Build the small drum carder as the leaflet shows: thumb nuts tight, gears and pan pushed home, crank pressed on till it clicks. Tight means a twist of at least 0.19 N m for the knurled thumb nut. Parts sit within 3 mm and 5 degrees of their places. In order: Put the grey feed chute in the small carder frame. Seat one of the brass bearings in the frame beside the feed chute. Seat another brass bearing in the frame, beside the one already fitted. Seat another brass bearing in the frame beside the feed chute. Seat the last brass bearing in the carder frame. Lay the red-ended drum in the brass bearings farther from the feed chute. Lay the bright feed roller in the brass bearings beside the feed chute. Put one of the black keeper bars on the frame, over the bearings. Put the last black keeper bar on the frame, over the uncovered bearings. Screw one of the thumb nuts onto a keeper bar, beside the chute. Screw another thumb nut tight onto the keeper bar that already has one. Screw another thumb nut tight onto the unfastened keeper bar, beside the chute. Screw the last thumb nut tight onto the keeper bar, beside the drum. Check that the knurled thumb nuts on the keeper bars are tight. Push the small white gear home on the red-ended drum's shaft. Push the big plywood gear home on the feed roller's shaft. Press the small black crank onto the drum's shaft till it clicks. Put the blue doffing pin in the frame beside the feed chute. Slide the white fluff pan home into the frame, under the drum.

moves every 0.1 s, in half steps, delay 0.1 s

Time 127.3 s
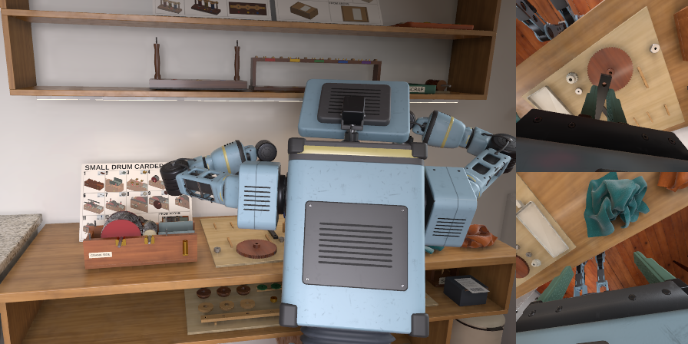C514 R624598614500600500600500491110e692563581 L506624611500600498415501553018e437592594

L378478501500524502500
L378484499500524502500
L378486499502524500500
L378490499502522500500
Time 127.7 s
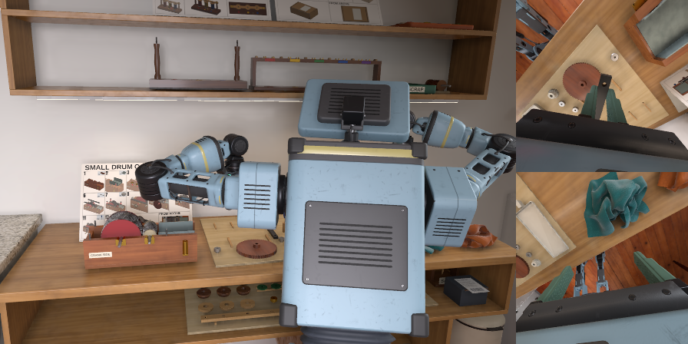C514 R624598614500600500600500491110e692563581 L479620611499600498427500568018e424588569

L378492499502520502500
L379494497502520502500e494486418
L379496497500520502500e498490431
L377496497500520502500e500494441
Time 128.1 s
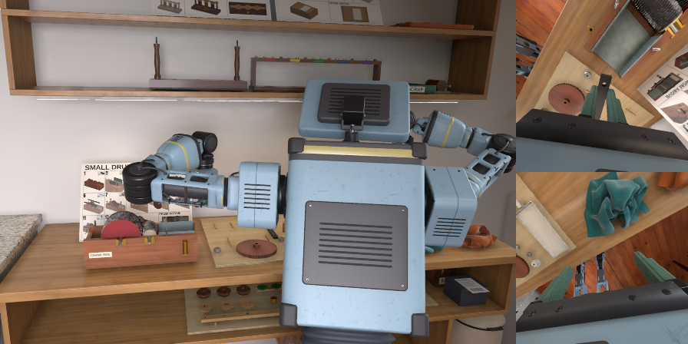C514 R624598614500600501600500491110e692562581 L452618610498600498438500579018e420584547

L377496495500518502500e502496454
L377496495502516500500e502498464
L379494493502516500500
L379494493502516502500
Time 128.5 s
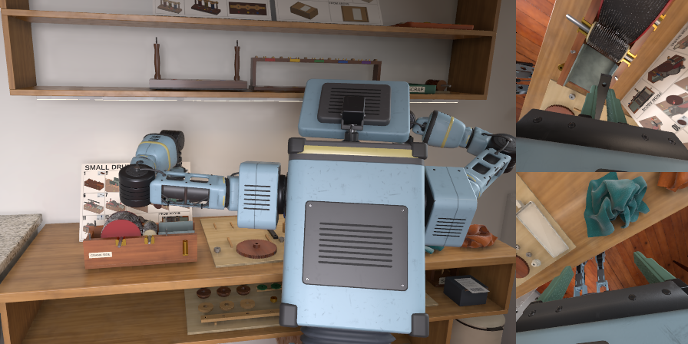C514 R624598614500600500600500491110e692562581 L429618609498600498448501586018e421583536

L379496495500516502500
L379496495500516502500
L377498493500516502500
L377502493500516502500
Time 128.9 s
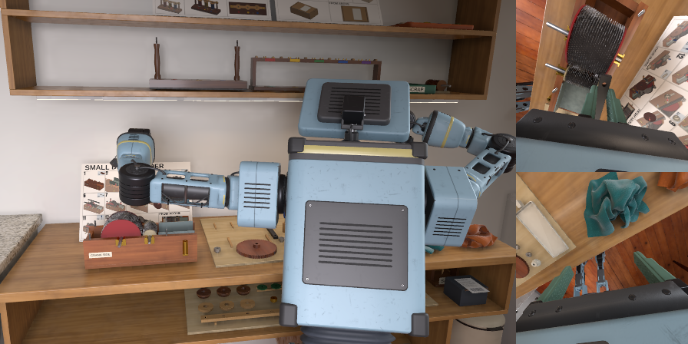C514 R624598614500600500600500491110e692562581 L399616606498600499460500592018e421581536

L381510494500518502500e496512546
L391524495500518502500
L407534498502516502500
L439540500502512502500
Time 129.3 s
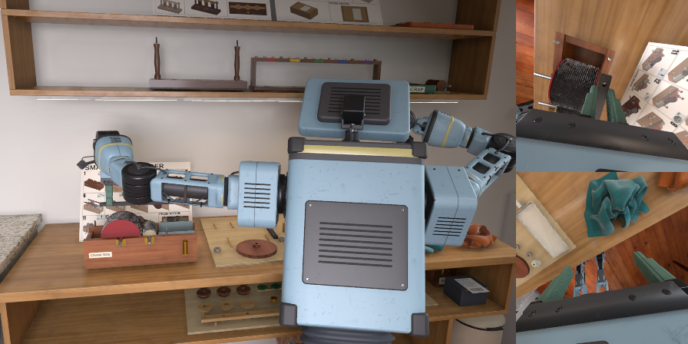C514 R624598614500600501600500491110e692562581 L376619604498600499471500596018e420583544

L471538501500508502500
L491526503
L499514504500502500500
L502506502
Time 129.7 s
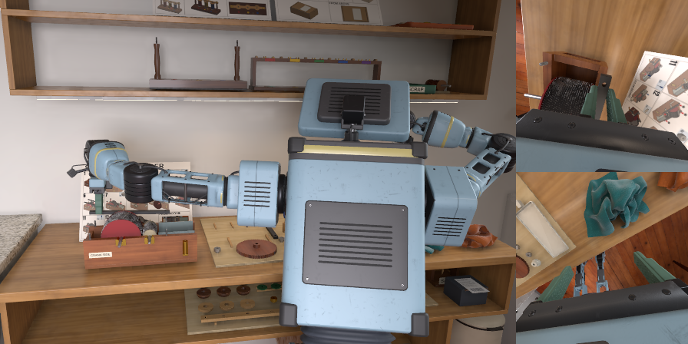C514 R624598614500600500600500491110e692562581 L367627604496600499477500597018e420584548

L502504502
L502502500500500498500
hold
L500500500
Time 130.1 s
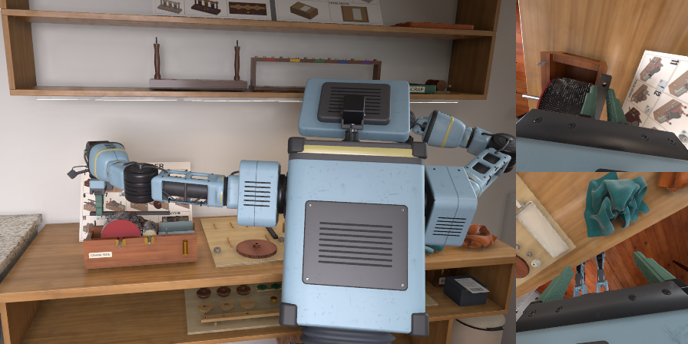C514 R624598614500600500600500491110e692562581 L368627604497600500478500597018e420584548

hold
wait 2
L502502498
L504508499
L503510496
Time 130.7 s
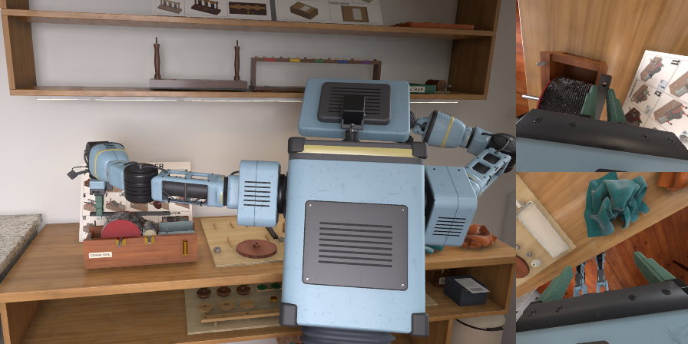C514 R624598614500600500600500491110e692562581 L368628604497600499478500597018e420584548

L501508496
L501506494
L503506494
L501506496
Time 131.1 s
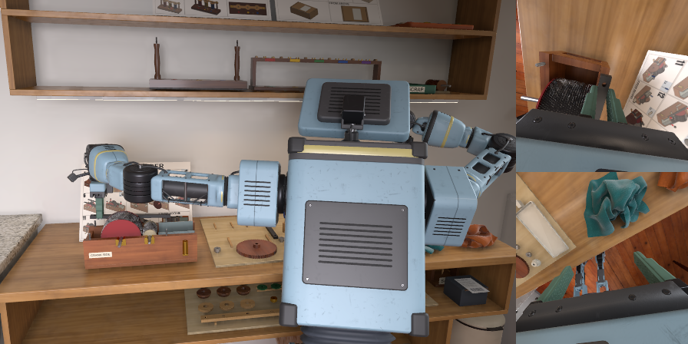C514 R624598614500600500600500491110e692562581 L368630603497600499477500597018e420584547

L500508500
L500508502500502498500
L499508504
L500510502500500498500
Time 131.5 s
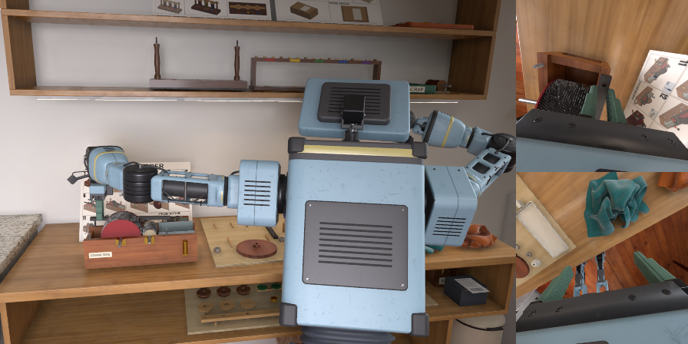C514 R624598614500600500600500491110e692562581 L368632603497600500478500598018e420584546

L502510500
L500510500500500498500
L500508500501500496500
L500510500
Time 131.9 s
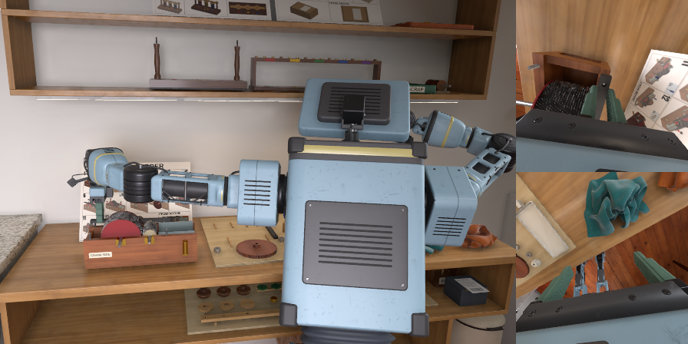C514 R624598614500600500600500491110e692562581 L368634603498600500478500598018e420584547

L500510498501500496500
L502510498
L500508500
L500508500501500496500
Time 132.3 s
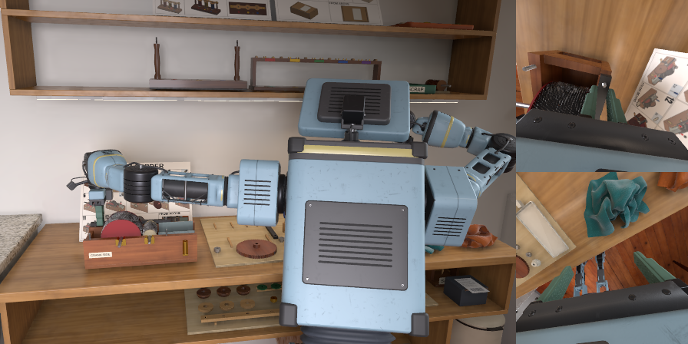C514 R624598614500600500600500491110e692562581 L368637603500600500478500598018e420584547

L502510500
L500510500
L500512500500500498500
L500500500
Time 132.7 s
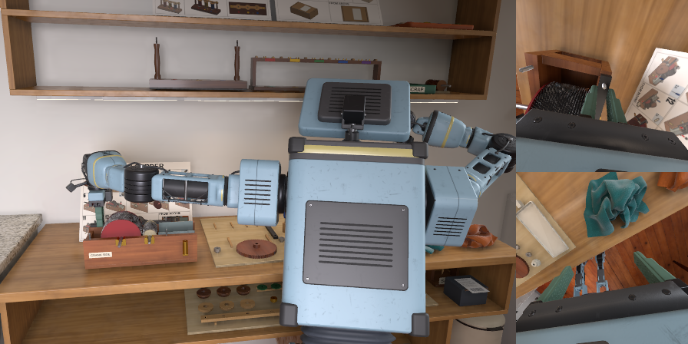C514 R625598614500600501600500491110e692562581 L368637603502600501478499598018e420585548

hold
L500500500500500500500
hold
hold
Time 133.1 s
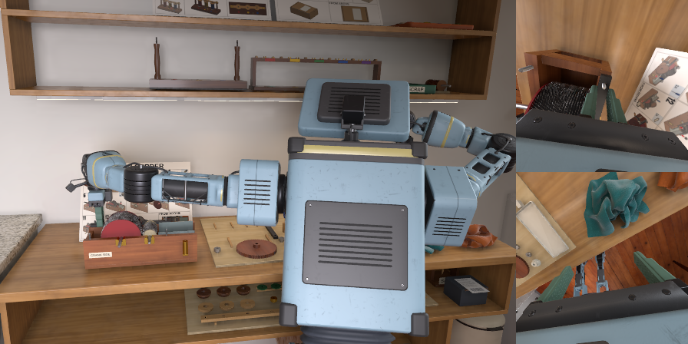C514 R624598614500600500600500491110e692562581 L368637603502600501478499598018e420585548

hold
L500500500500500502514
L500500500500500502512
hold
hold
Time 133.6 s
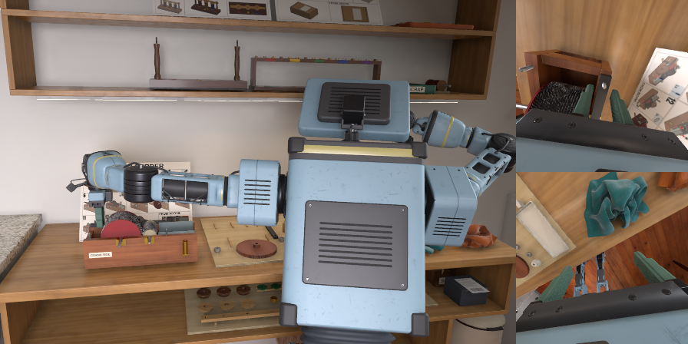C514 R624598614500600500600500491110e692562581 L368637603501600501478499598032e420585547

hold
hold
L500478500
L504452503500496500500
L519430507500486498500
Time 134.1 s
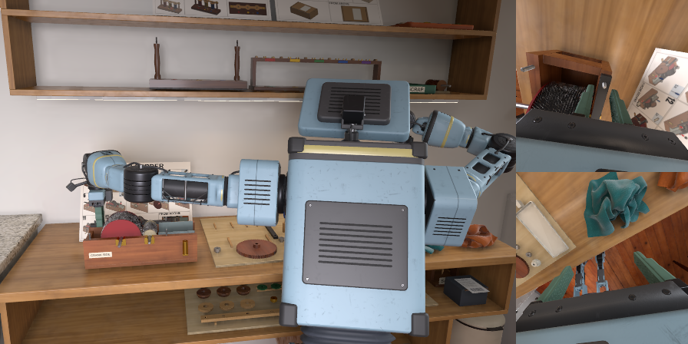C514 R624598614500600500600500491110e692562581 L368636603501600501478500598030e420584547

L538420515500476498500
L563434521500470498500
L586456529500468498500
L603476536500468498500
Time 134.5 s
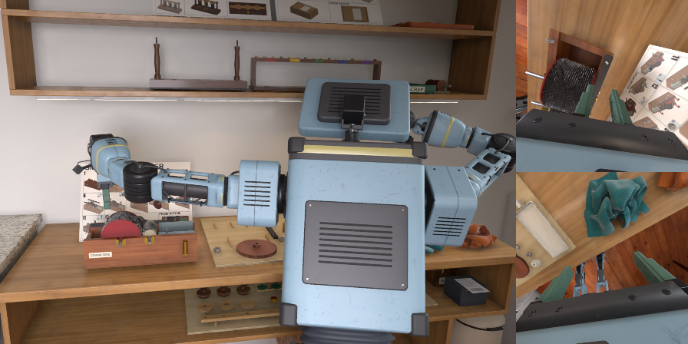C514 R624598614500600500600500491110e692562581 L376620606502600501463500593030e420583546

L613492538500468498500
L617504539503470496500
L617512539503472496496
L616516536501474496500e499512508
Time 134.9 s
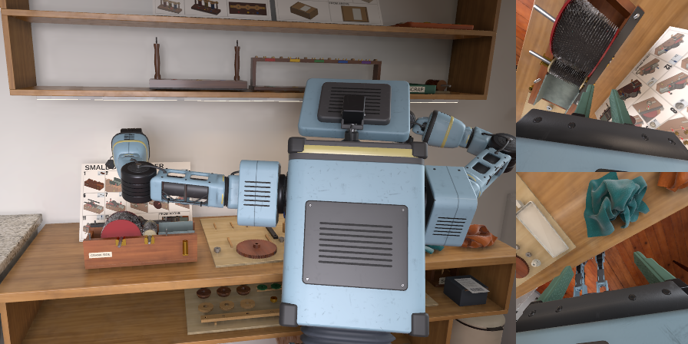C514 R624598614500600500600500491110e692562581 L400617614502600503442499582030e420582542

L615518538501474496500
L617520541501474496500
L616524536501474496500
L616524536503474496500
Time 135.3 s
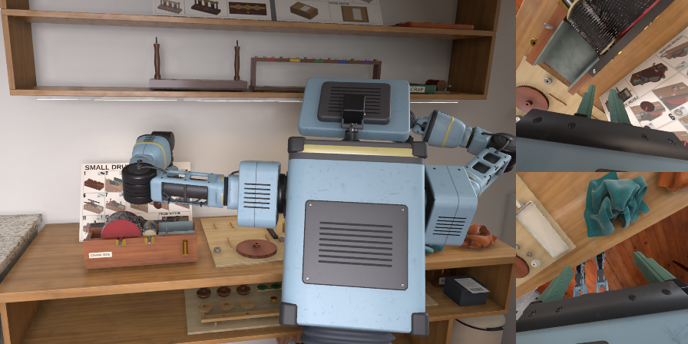C514 R624598614500600500600500491110e692562581 L424621622503600504427499568026e420583546

L616526536503474496500
L616528534500474498500
L612528534500472498500
L612530532502470498500
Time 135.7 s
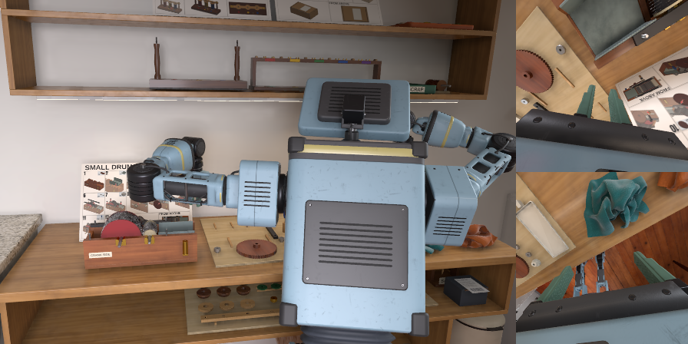C514 R624598614500600500600500491110e692562581 L446626629503600505416500554026e421586557

L613530530502470498500
L615530530503468496500
L613530528502468498500
L611532525502466498500e540524584
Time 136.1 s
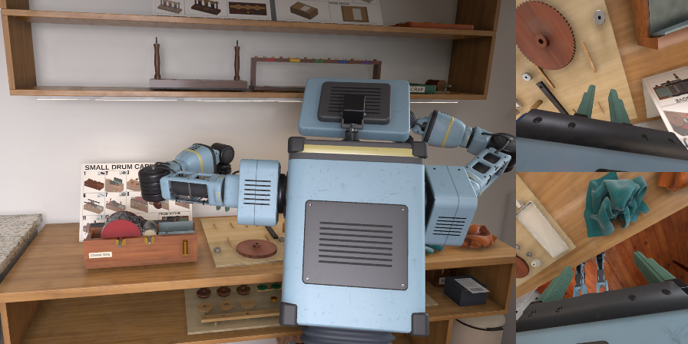C514 R624598614500600500600500491110e692562581 L474633637502600507405500531026e426591574

L611534525502464498500e552524588
L611536525502464498500e558528585
L610540523502464498500e567532583
L602546520502464500500e569532573
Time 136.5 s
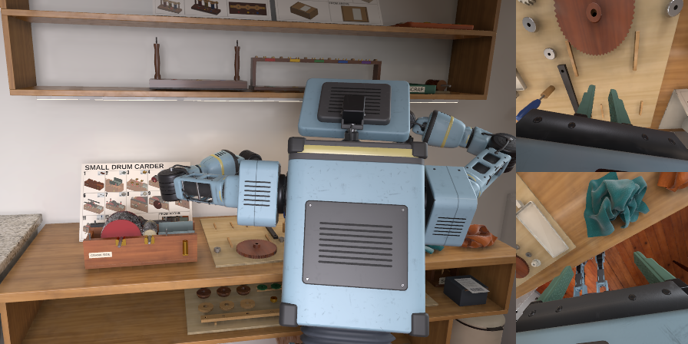C514 R624597614500600501600500491110e692562581 L498640643500600509400500505026e437597593

L590548518502466500500
L565546513504474499500
L537544506502482498500
L516528503
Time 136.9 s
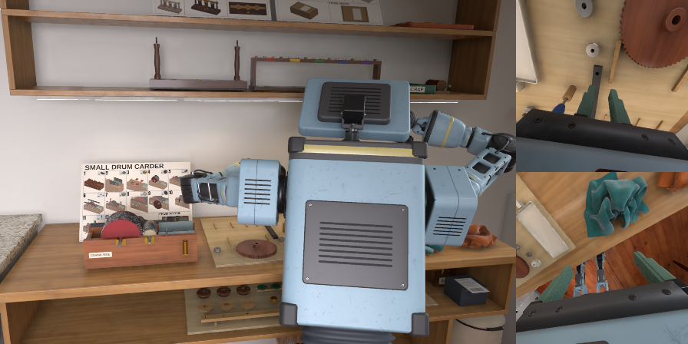C514 R625598614500600500600500491110e692562581 L517650647498599510402500481026e451604606

L506510501500496500500
L500502500
hold
hold
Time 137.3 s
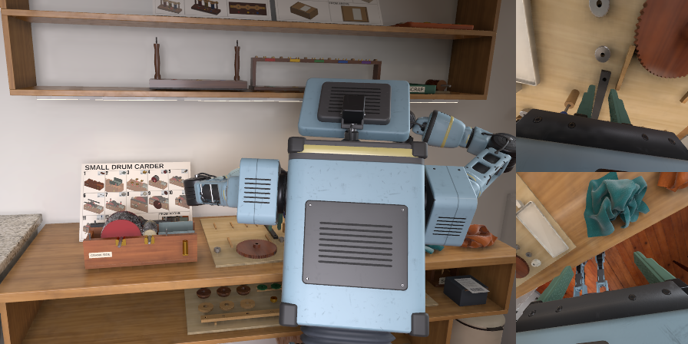C514 R624598614500600500600500491110e692562581 L520654648497599511403500476026e453606607

hold
L500512500502498500500
L500524498504498501500
L500528498
L500524500
